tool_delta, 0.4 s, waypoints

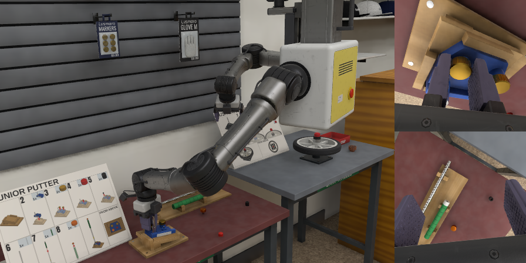R 124 402 1656, 10 88 46, 98 0 -21, 94. L -202 698 1281, 1 100 0, 57 0 82, 24. Base. Camera 774, -1 27 96, 100 4 0

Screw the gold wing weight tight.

R500499500 L502499499500501500515 B500500500
